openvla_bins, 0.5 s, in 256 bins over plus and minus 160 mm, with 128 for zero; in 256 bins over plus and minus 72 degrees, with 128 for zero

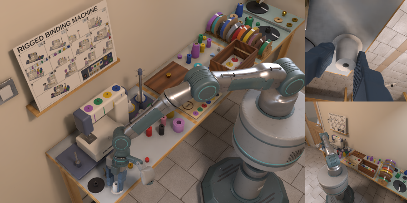R -142 367 1435, -8 89 45, 84 30 -44, 36. Base. Camera 1341, 0 -68 -74

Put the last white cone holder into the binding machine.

128 128 128 128 127 129 64 128 128 128
